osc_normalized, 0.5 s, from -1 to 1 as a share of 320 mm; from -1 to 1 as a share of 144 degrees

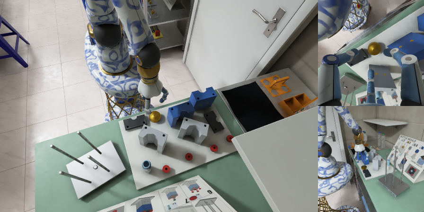R 328 91 933, 5 2 -100, 88 47 6, 68, tips 0 -42 147, 36 21 147, -36 21 147. Base. Camera 671 -16 1535, -46 19 -87, 33 94 3

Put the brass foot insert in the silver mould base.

[0.035, 0.016, -0.087, -0.001, 0.006, 0.004, 0.04, 0.000, 0.000, 0.000, 0.000, 0.000, 0.000, 0.000, 0.000, 0.000, 0.000, 0.000, 0.000]
